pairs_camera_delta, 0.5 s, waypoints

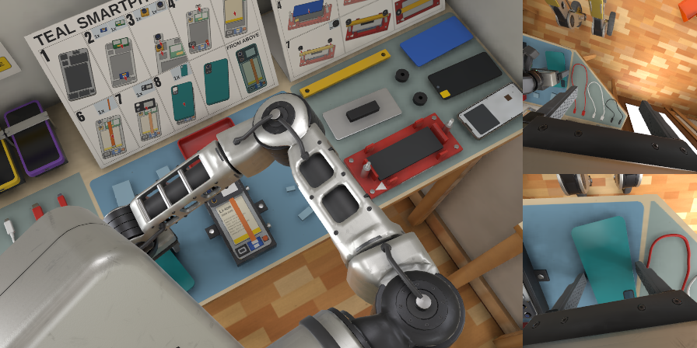R -203 166 976, 0 39 92, -77 59 -25, 88. L -371 225 660, 0 39 92, -84 50 -21, 110. Base. Camera 981, 0 -39 -92

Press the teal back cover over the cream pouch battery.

R: position x=+0 y=+0 z=+1 grip=-17 | base forward=+0 left=+0 turn_left=+0.0
